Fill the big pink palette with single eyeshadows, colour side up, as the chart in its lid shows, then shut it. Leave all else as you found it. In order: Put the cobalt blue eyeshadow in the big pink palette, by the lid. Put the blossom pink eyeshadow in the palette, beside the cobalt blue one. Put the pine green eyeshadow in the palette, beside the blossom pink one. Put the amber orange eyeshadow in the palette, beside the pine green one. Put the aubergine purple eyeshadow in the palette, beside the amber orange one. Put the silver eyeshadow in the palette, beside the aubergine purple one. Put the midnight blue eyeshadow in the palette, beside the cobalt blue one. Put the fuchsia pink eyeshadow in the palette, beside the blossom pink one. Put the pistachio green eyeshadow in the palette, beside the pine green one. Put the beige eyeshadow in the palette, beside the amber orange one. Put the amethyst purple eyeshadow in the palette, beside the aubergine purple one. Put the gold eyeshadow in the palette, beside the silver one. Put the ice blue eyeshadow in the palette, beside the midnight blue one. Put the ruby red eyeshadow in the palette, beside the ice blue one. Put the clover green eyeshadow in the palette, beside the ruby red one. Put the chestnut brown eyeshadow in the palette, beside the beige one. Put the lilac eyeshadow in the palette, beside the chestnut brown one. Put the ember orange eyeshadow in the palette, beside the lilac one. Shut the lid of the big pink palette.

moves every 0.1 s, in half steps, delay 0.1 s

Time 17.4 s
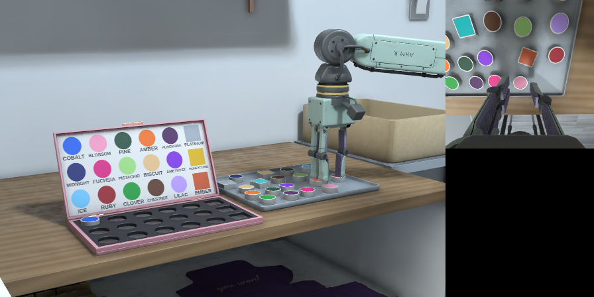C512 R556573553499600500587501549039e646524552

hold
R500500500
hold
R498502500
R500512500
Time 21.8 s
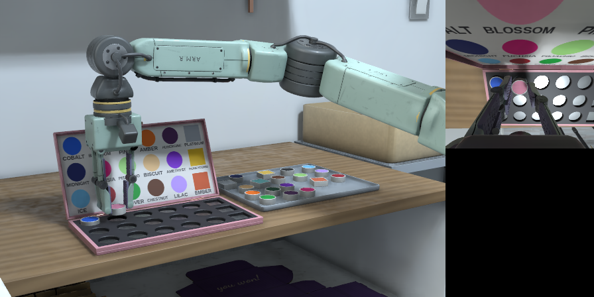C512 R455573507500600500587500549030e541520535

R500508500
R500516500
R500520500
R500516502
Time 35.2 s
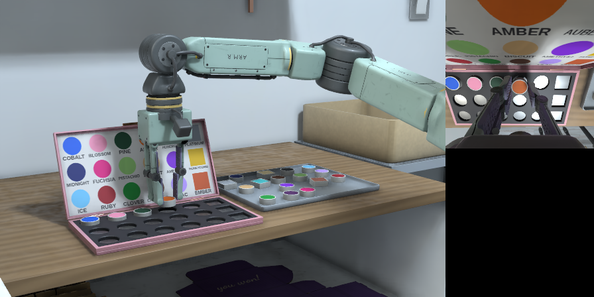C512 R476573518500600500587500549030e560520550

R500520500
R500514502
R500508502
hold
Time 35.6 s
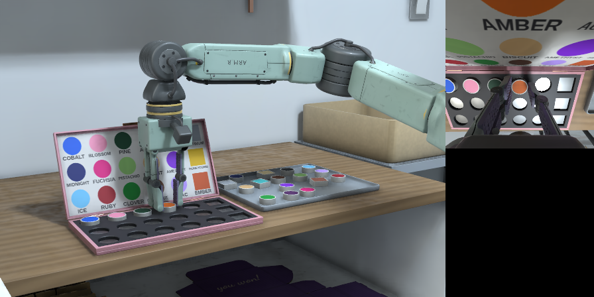C512 R476577519500600500587500549030e560522550

hold
hold
R500500500500500500505
hold
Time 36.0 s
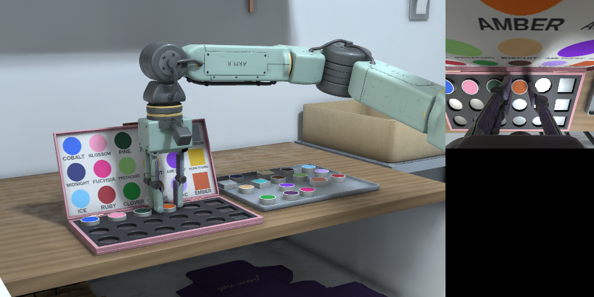C512 R476577519500600500587500549031e560522551

hold
hold
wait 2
R502484500
R509468503500502500500
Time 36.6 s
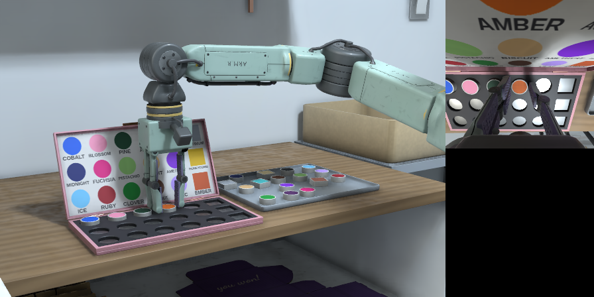C512 R476576518500600500587500549035e560522550

R532460513500516500500
R562466523500530500503
R586478534500538500500
R601488539500540500500
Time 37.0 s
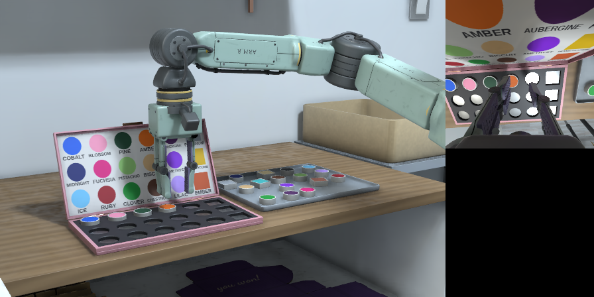C512 R485569522500600500593500536037e572517555

R603496539498538498500e607482526
R603500539498538498500
R605500541500538498500
R607500543500538498500
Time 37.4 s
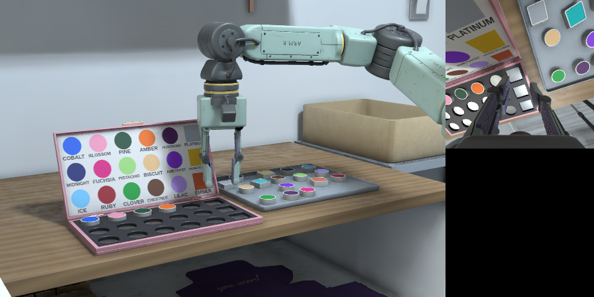C512 R506569530499600500600501509038e595514559

R605502541500538498500
R603506539500540498500
R586514534500538498500
R567522526498536498500
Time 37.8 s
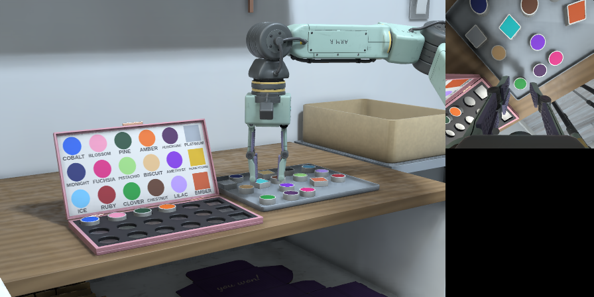C512 R527569538499600500598501481038e618513558

R539526514498524498500
R515522506
R502512502
hold
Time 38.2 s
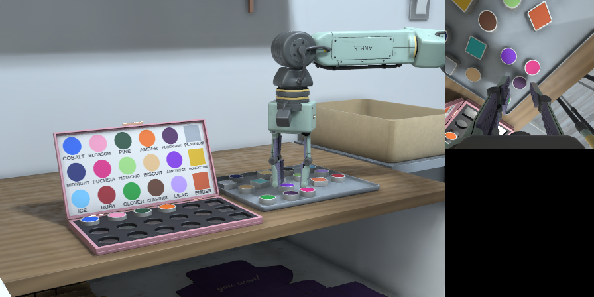C512 R534574541500600499594500467038e623515558

hold
R500500500
R500502500
R500512500
R500522500
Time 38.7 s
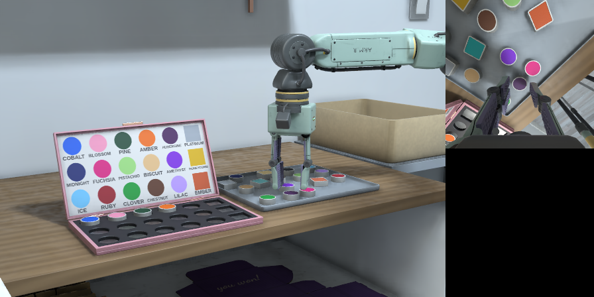C512 R534575541500600500595500468038e623515558

R500522500
R500512500502500500489
hold
hold
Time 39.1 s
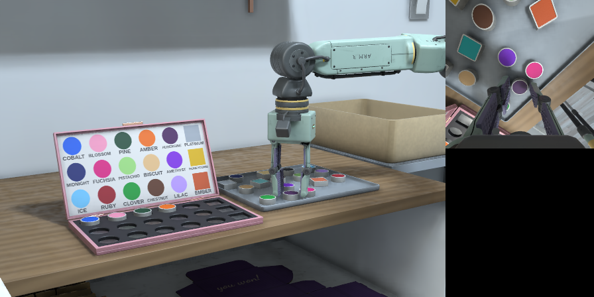C512 R534578541500600500595500468033e623516558

hold
hold
hold
hold
R500484500
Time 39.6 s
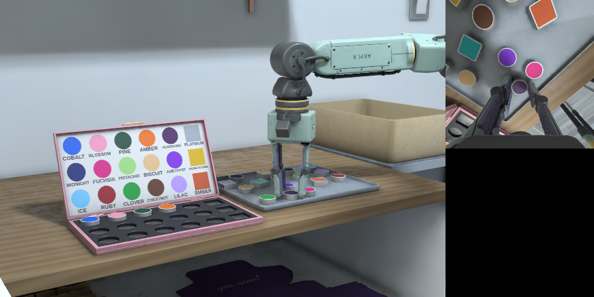C512 R534578541500600500595500468030e623516558

R496470499500496500500
R477460493500484500500
R455460484498470500500
R432470476500462500500
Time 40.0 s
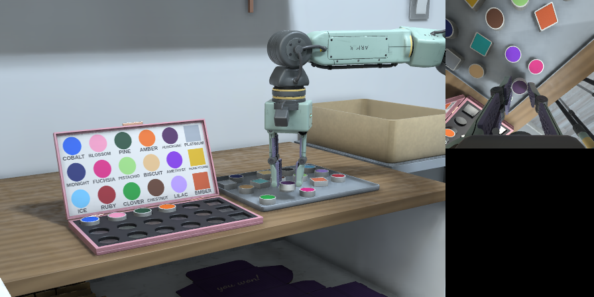C512 R530570540500600500598500478030e618514558

R419482470500462500500
R412494469500462500500
R410498469500462500500
R410500467500460502500
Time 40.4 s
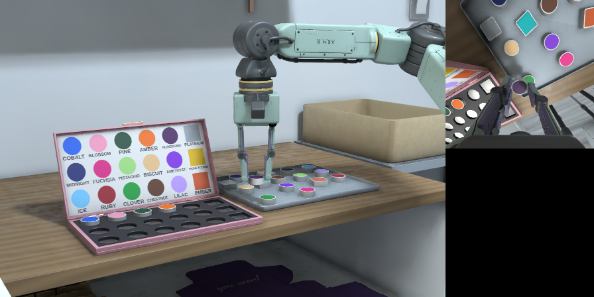C512 R512568534501600500600499506030e598514560

R410500467500462502500
R410504469500462502500
R415508470500462502500
R425516475500460502500
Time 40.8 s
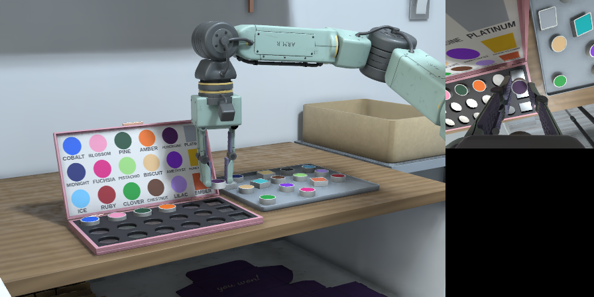C512 R494569527500600500594500533030e578517557

R446522480500464502500
R470524490500478502500
R490520498
R498510500
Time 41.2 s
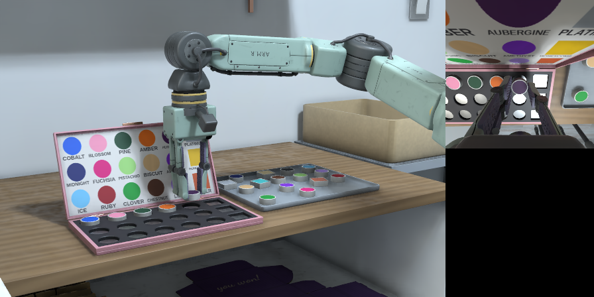C512 R486573524500600500587500549030e571520555

hold
hold
R500508500
R500516500
R502518500
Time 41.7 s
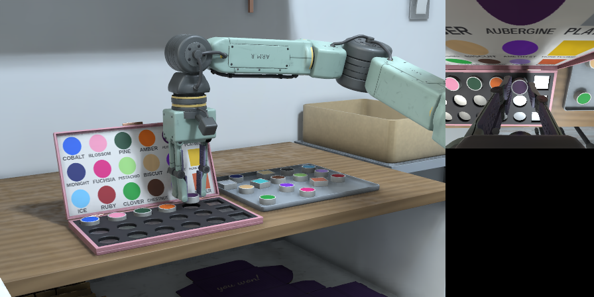C512 R486575524500600500587500549030e571521555

R502516500
hold
hold
hold
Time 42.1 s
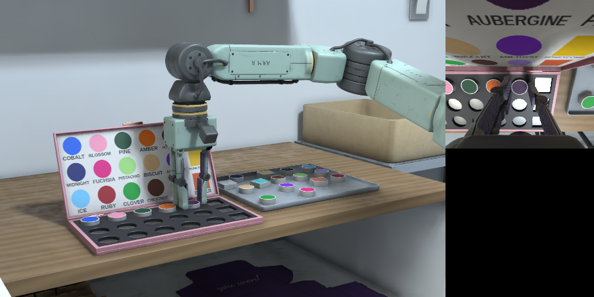C512 R486577524500600500587500549030e571522556

R500500500500500500505
hold
hold
hold
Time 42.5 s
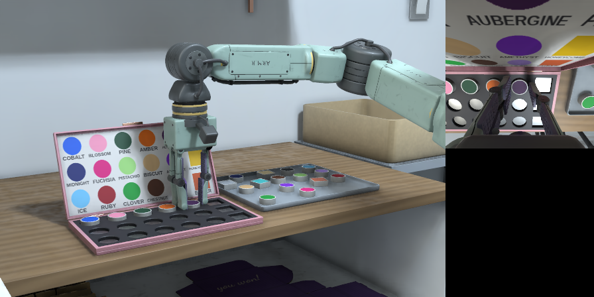C512 R486577524500600500587500549035e571522556

hold
hold
R500484500
R505470503
R524462515
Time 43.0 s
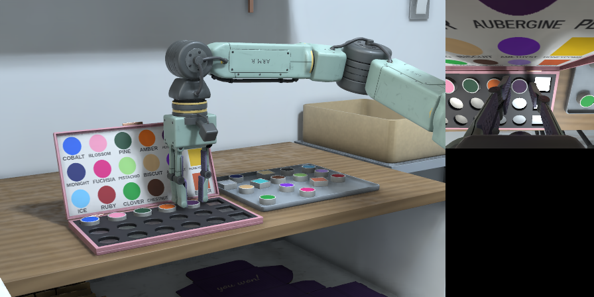C512 R487574524500600500587500549035e571520555

R549464529500500500504
R571474542
R582486548500498500500
R585496554500498498500
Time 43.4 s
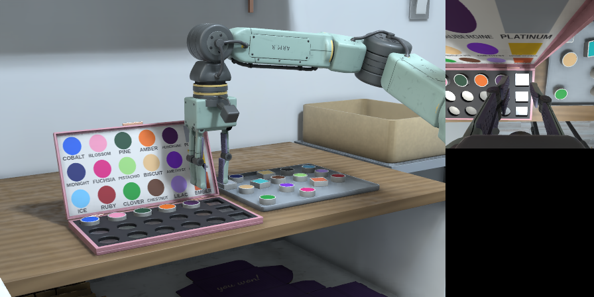C512 R500569532499600500587501549039e586518559

R580498559
R562500574
R531500584
R489504589
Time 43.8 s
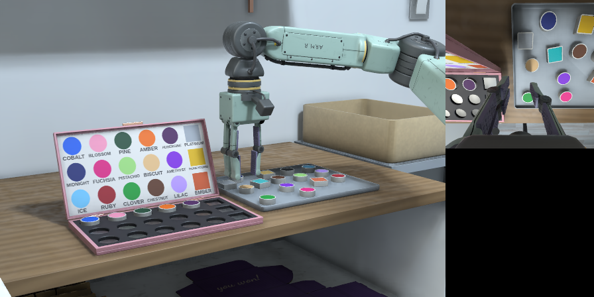C512 R513568547500600500587500549039e601520562

R458506581500498500500
R449514566
R459524549
R476526526
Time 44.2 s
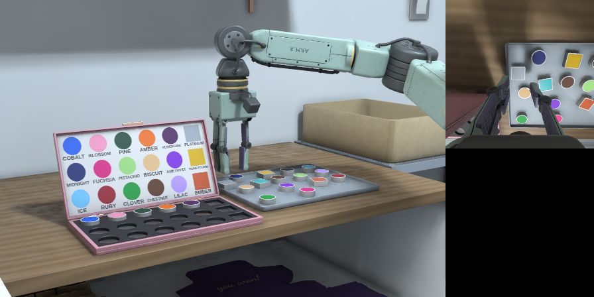C512 R504571561500600499587501550039e594523562

R489520508
R498510500
hold
hold
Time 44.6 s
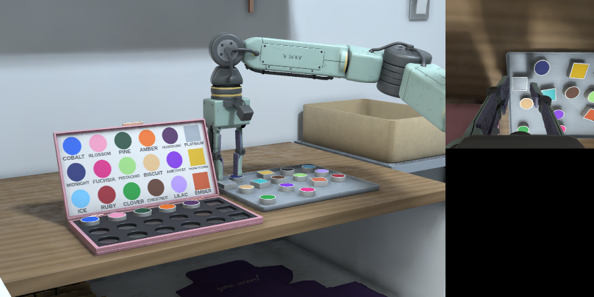C512 R503574562500600500586500550039e593524562

hold
R498512500
R498522500
R500522500
R500512500500500500488
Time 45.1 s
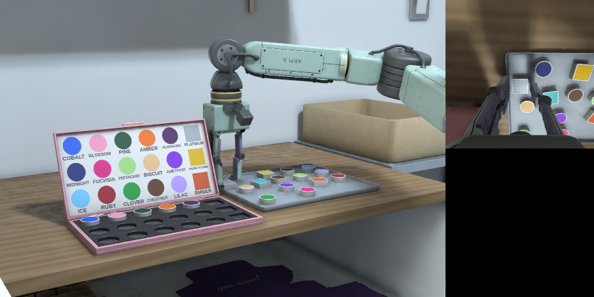C512 R503577562500600500586500550039e593526562

R500502500
hold
hold
hold
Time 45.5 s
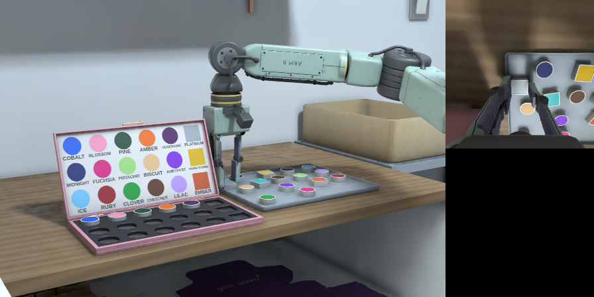C512 R503577562500600500587500550031e593526562

hold
hold
R502484500
R503468495
R517456479
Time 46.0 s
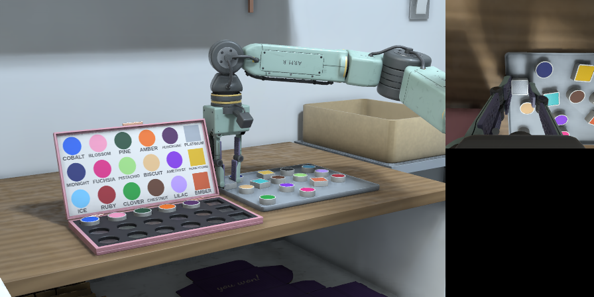C512 R503575562500600500586500550031e593524562

R533456461
R548470440
R552486426500502498500
R526496415
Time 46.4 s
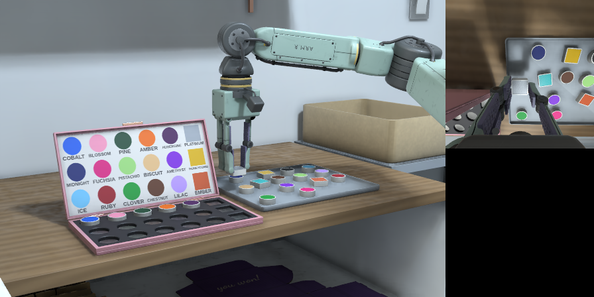C512 R511568553499600501587501550031e601520562

R491500410
R450504421
R426506436
R429514456498502500500
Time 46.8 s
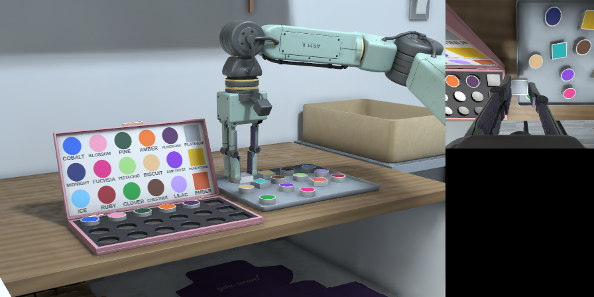C512 R506568536500600500587499549031e590518560

R445524468
R469526482
R487520494
R498510500
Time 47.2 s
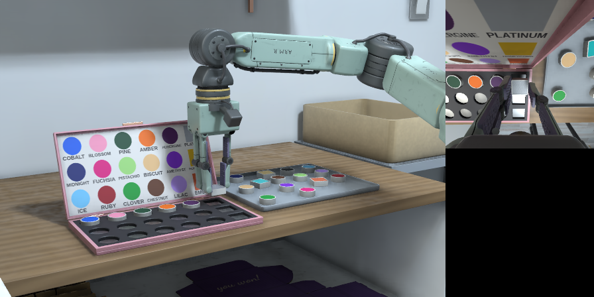C512 R496572530501600500587500549031e582520559

hold
hold
hold
R500508500
R500516500
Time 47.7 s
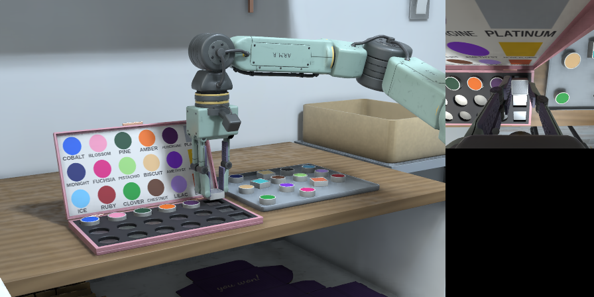C512 R496573530500600500587500549031e582521559

R500520500
R502516500
hold
hold
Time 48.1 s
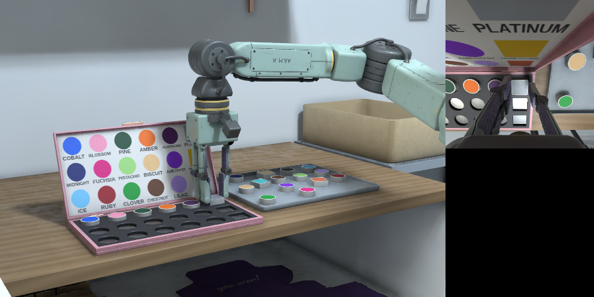C512 R497577530500600500587500549031e582522559

R500500500
hold
R500500500500500500510
R500500500500500500504
hold
